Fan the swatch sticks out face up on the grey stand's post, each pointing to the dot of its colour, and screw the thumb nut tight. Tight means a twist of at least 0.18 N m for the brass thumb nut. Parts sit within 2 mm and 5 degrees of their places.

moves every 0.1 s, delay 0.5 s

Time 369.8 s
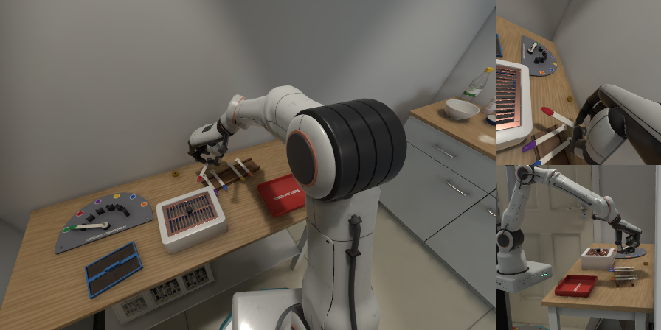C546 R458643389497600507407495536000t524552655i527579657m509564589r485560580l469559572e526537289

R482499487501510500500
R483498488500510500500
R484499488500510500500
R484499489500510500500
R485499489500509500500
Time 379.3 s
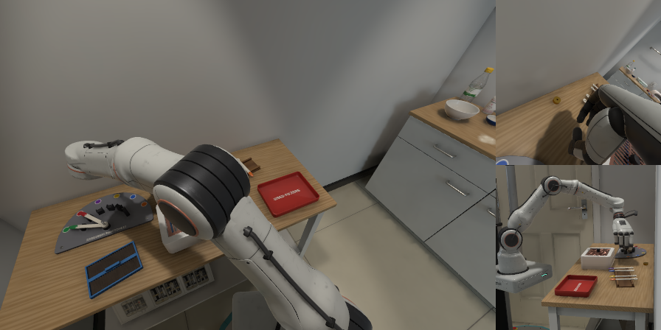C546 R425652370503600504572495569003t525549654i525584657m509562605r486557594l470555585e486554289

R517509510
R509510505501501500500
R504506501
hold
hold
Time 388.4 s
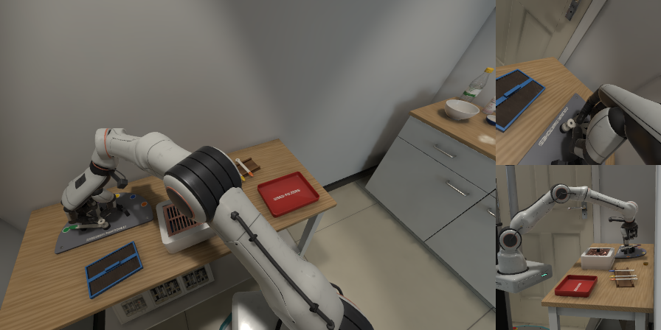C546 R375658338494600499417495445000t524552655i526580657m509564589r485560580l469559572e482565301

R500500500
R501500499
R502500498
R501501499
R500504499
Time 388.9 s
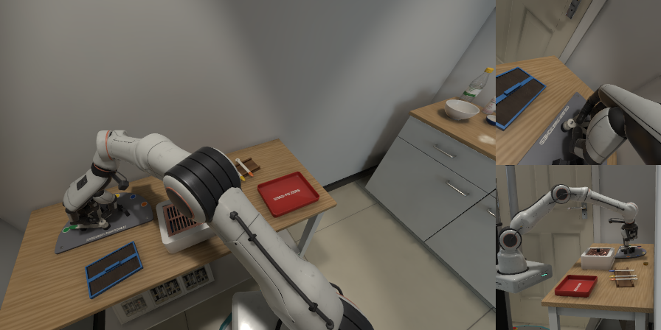C546 R374659338494600499417495445000t524552655i526579657m509564589r485560580l469559572e482565301

R501505500
R501503500
hold
R501500499
hold
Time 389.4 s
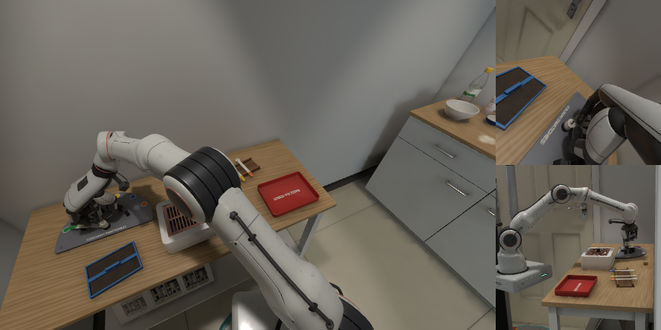C546 R374660338494600499417495445000t524552655i526579657m509564589r485560580l469559572e482565301

hold
Rt500505497i501495498
Rt500501500i500499500
Rt500499500i500501500
Rt500498500i500502500
Rt500497500i499503500
Ri499503500
Ri499503501
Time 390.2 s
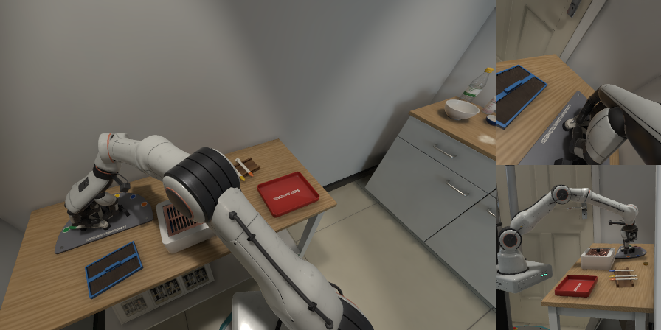C546 R374661338494600499417495445000t524552655i526579657m509564589r485560580l469559572e481566301

Ri499503501
hold
R501498499r501500500l499500500
hold
hold
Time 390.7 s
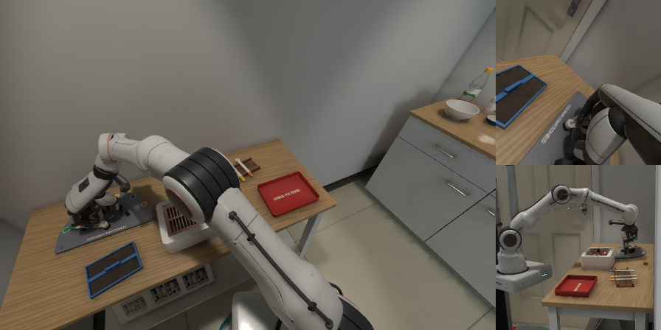C546 R374662338494600499417495445003t524549655i526582656m509564589r485560580l469559572e481566301

R501495500
R501489500r499500500l501500500
R504481501500502500500m500499505r499498503l502498503
R510475504500506500500m500498510r500498509l501499503
R518474509500513500500m500498511r500498508l501498507
R527478515500522500500m500499508r500499504l501499504
R533485518500527500500m500499504r500500503l502497505
R535490519500529500500m500500503r500500503l501498504
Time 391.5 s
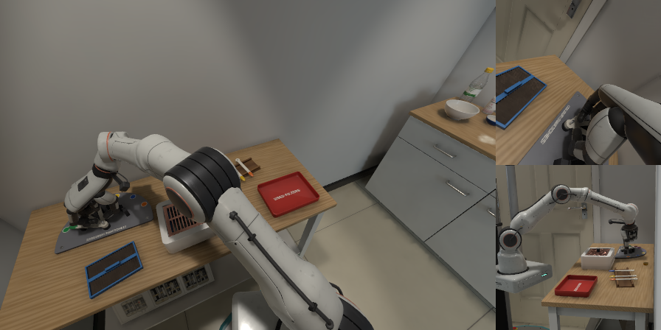C546 R375660338494600499417495445004t524549655i525584657m509564589r486560580l468559572e482565301

R536494520500530500500t500501500m500501503r500500503
R536496521501530500500r500500503l500500502
R536497520501529499500l500501502
R536498520501529499500
R534499519501528499500r500500501
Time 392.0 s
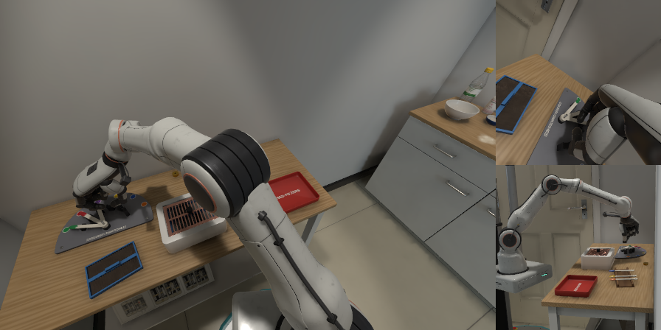C546 R385648345494600501404494473003t524549655i525585657m509561603r486557589l470556579e494551295

R530500517501524499500
R525500514501520499500
R524500514501519498500
R522499513501518498500
R522499513501518499500
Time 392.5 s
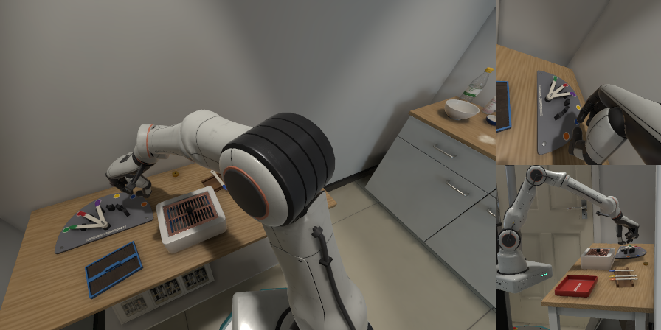C546 R404646356494600503405494529002t524550655i525585657m509562605r486557593l469555584e509539285

R521499512501517499500
R522499513501518498500
R523499514501519498500
R524500515501520499500
R528499518501524499500
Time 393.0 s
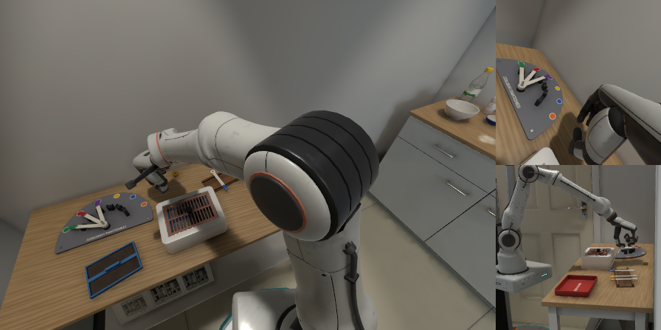C546 R418646365496600504424494565002t524550655i525585657m509562605r486557594l469555584e515536280

R533498521501527499500
R535498522501529499500
R535499522501530498500
R535499522500530498500
R536499523500530499500
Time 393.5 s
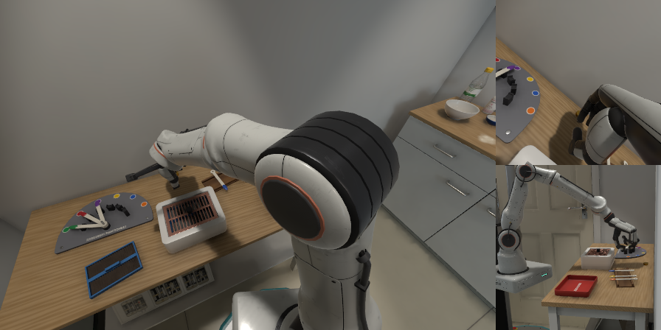C546 R430647372497600505452495587002t524550655i525585657m509562605r486557594l469555584e517535278

R535500522501530499500
R535500522501530498500
R536501522500530498500
R536503522500530498500
R535506521500530498500
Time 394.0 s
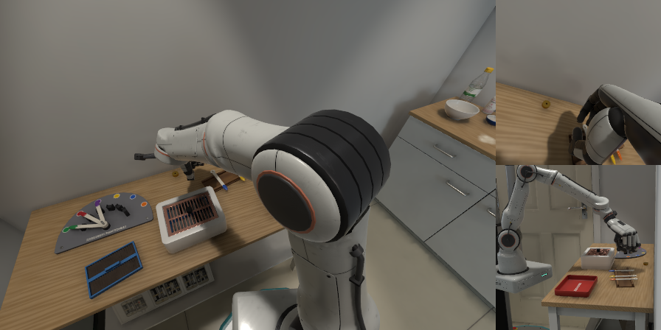C546 R449646384500600505504495600002t524550655i525585657m509562605r486557594l469555584e516536280

R534508521500529499500
R531513519500525499500
R524518515500519499500
R514520509500511498500
R506518503500504498500
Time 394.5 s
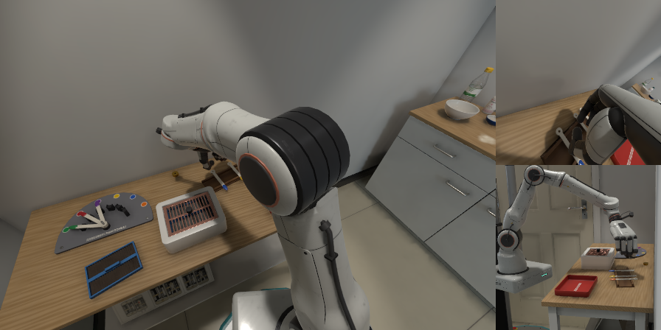C546 R468647396502600504557496582002t524550655i525585657m509562605r486557594l469555584e511540290

R502510499501501499500
hold
hold
hold
R494505500
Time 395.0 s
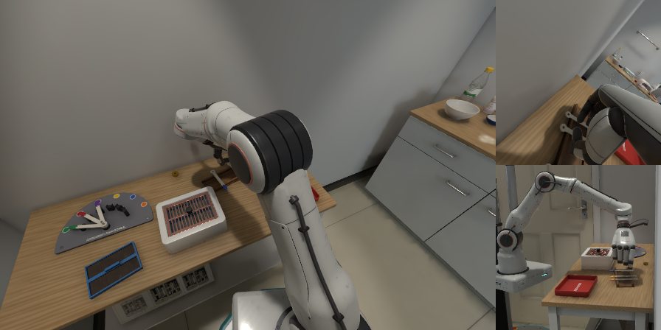C546 R482655405504600502585496553002t524550655i525585657m509562605r486557594l469555584e507549303

R490510500
R494510499499499500500
R502506499
R506504499500500501500
R506504499
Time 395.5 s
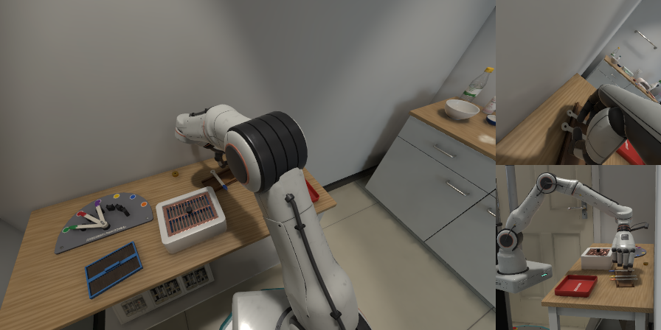C546 R482658405505600503585494552002t524550655i525585657m509562605r486557594l469555584e506550304

R504503499
R503503499
hold
R501500499
Ri500499500
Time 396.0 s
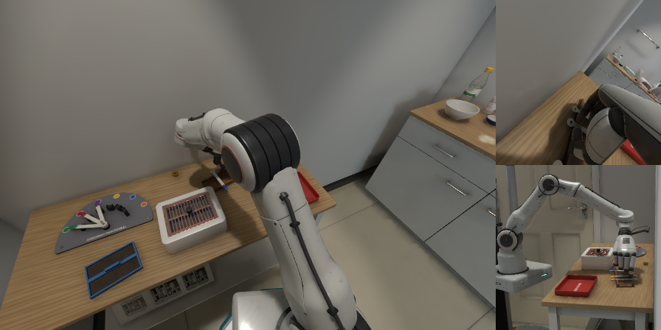C546 R481663405505600502585495552002t524550655i525585657m509562605r486557594l469555584e504552306

hold
Rt500502500i500497500
Rt500504500i501495500
Rt500504500i501495500
Rt500504500i500495500
Rt500499500i500499500
Rt501502498i501496498m500500498r500500498l501500499
Rt501506496i501493495m500499495r500500496l501501496
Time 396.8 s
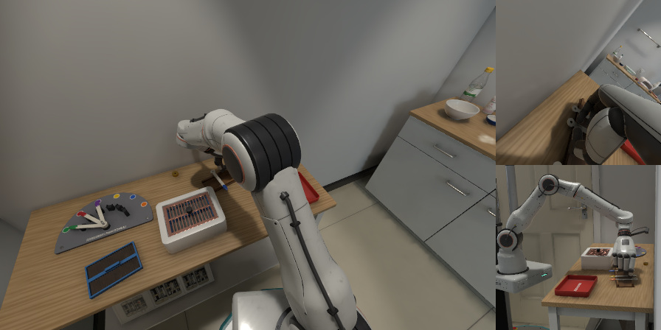C546 R481664405504600502585495552000t524551655i525583657m509562605r486557594l469555584e505552306

Rt501508496i501492495r500500496
Rm500500495r500500496l501501496
Rt501509496m500500495r500500496l501501497
Rm500500496r500500496l501501497
Rm500500496r500501496l500501497
Ri502491496m500500496r499501496l500501497
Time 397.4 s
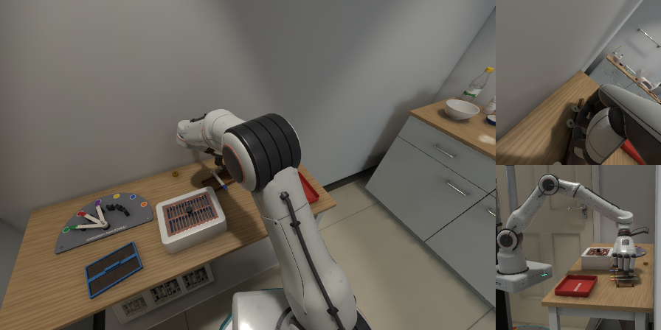C546 R481664405504600502585495552000t524552654i526580657m509562603r486557592l470556582e505552306

R501498499m500500496r499501496l500501497
R501492499m500501497r499501496l500501497
R500483498
R497474496500496500500m500502498r500502498l500501499
R492469493500491500500
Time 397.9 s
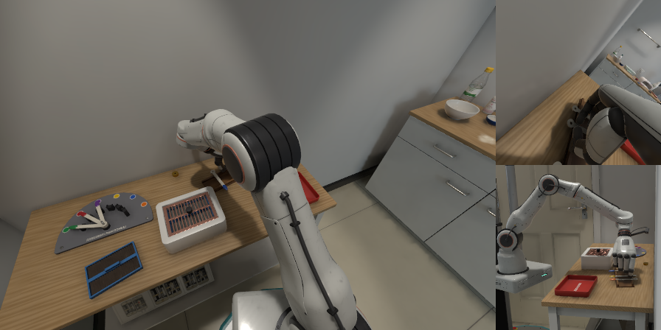C546 R481664405504600502585495552000t524552654i526580657m510561595r486558585l470558577e505552306

R482471485500483500500
R471475479500475500500
R465483474500471500500
R463489473500470500500
R463494473500470501500
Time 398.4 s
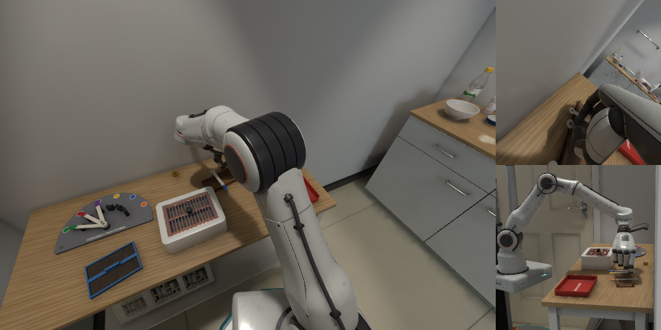C546 R481658404504600502584495555000t524552654i527579657m510563590r486559580l469559573e506550303

R463496473500470501500
R462498473500471501500
R461498473500470501500
R461499474500470502500
R461499474499470502500
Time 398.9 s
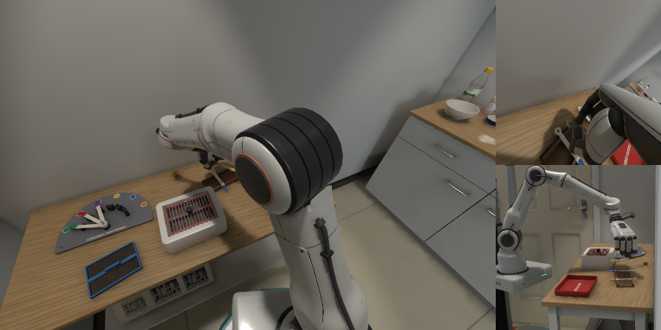C546 R465647393504600504551495586000t524552654i527579657m510564589r486560580l469560572e511540288

R462499474499470502500
R462499475499471502500
R465499477499473502500
R466499479499475501500
R470499481499477501500
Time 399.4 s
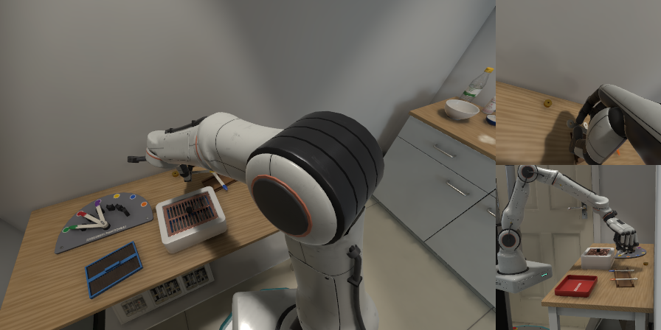C546 R443646379502600506496494600000t524552654i527579657m510564589r486560580l469560572e516536279

R473499484499479502500
R475499485499480502500
R475500485499481502500
R475499485499482502500
R474499485498481502500
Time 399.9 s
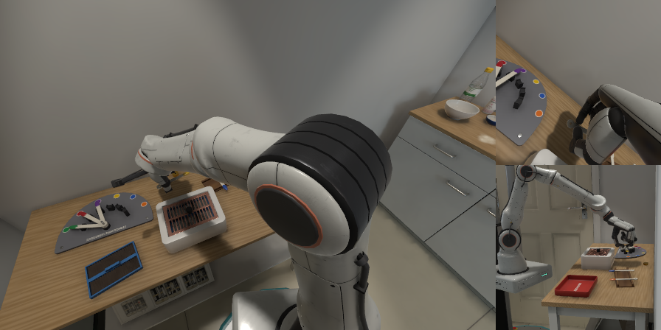C546 R423646365500600505446496584000t524552654i527579657m510564589r486560580l469560572e515535277

R472499484498480502500
R469500482499477502500
R466500480499475502500
R463502478499473501500
R462504477498472501500
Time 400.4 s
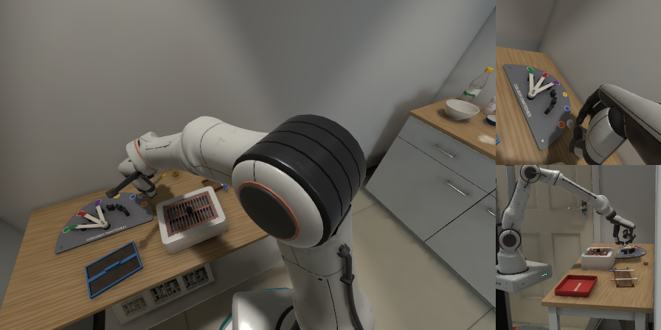C546 R408646357498600504419496558000t524552654i527579657m510564589r486560580l469560572e512537279

R464508479498476502500
R471512483498483502500
R482514489499490502500
R492515495499496502500
R499510499
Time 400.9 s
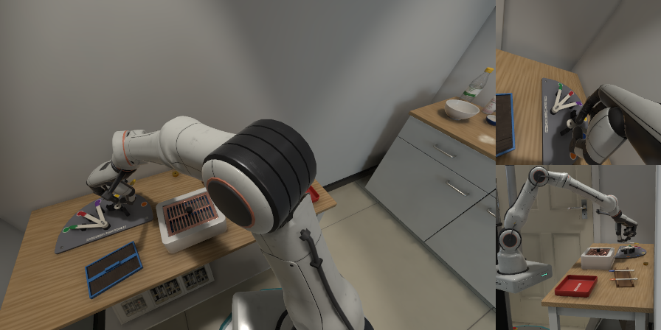C546 R391647346497600503401497517000t524552654i527579657m510564589r486560580l469560572e502543286

hold
hold
hold
hold
R499500501500503500500
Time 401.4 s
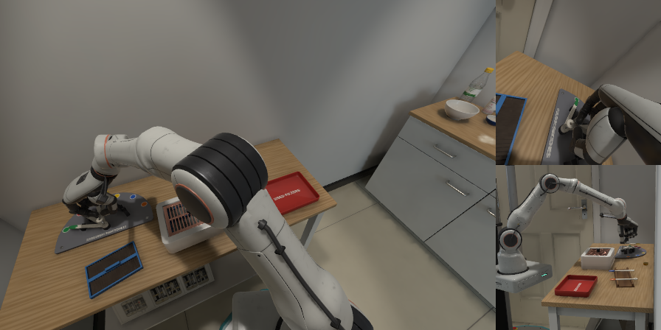C546 R378653338496600501401496488000t524552654i527579657m510564589r486560580l469560572e491551291

R498501503499505500500
R499502502500504500500
R500504501
R501505499
R501505499500500500500t502509496r500501499
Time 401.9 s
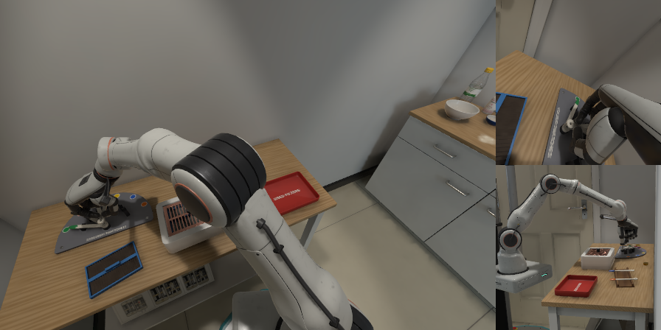C546 R377655339495600500401495489000t524552654i527579657m510564589r486560580l469560572e491552292

R501504500
R500503500
R501502500
hold
hold
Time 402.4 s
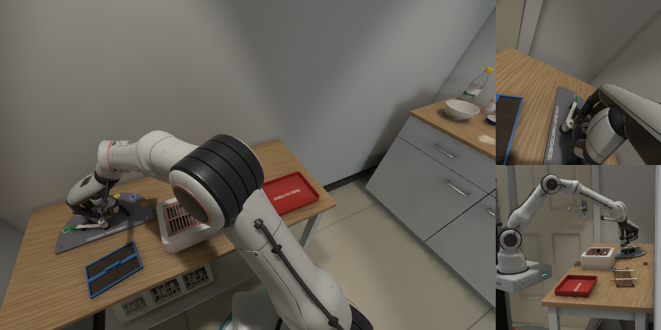C546 R377657339495600500400495494000t524552654i527579657m510564589r486560580l469560572e490552292

R501500500
hold
R501500498
R501501498
R501502499
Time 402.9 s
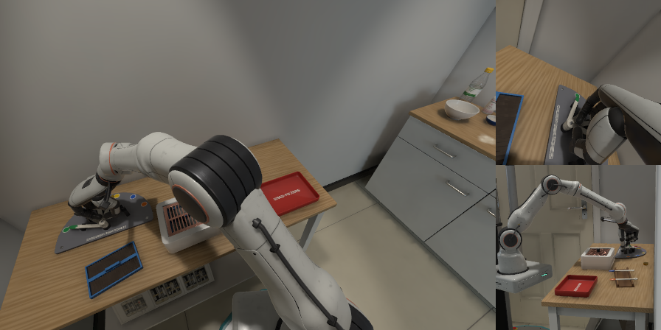C546 R377659340495600500400495494000t524552655i527579657m510564589r486561579l469560572e490553292

R501502500
R501502500
hold
hold
Rt502508496i501493496
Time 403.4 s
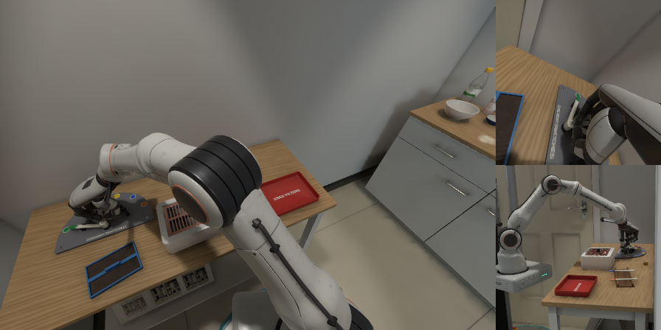C546 R377660339495600500400495494000t524552655i527579657m510564589r486561579l469560572e490553292

Rt501503499i500497499
Rt500499500i500501500
hold
Rt500498500i500502500
Rt500497500i500503500
Ri499504500
Rt500499500
Ri500502501
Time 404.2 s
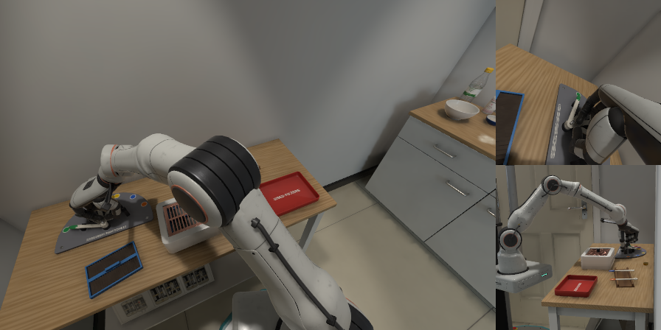C546 R377661339495600500400495494000t524552655i527579657m510564589r486561579l469560572e489553292

Ri500502501
R500498499
Ri500501501
R501497499m500500501r500500501l500500501
R502492500m500499506r500497504l500499502
R502486500500501500500i499500499m500499508r500496504l500500504
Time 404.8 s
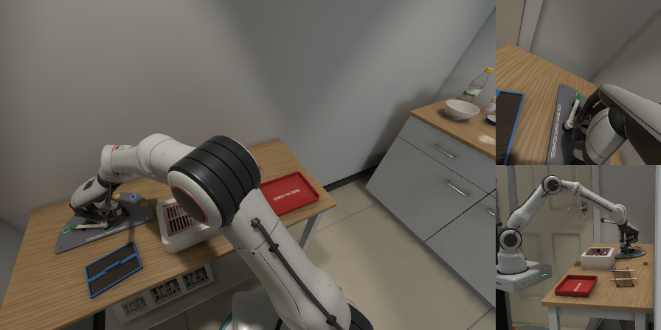C546 R377661339495600500400495494004t524549655i526583656m510564589r486561579l469560572e489553292

R507478504500505500500m499499510r500498508l501498505
R515474508500510500500m499499508r500499507l501497508
R524476513500518500500m500499505r500499505l501497505
R529483517500525500500i500499500m500500503r500500503l501498504
R529490517500526500500m500501503r500500503l500500502
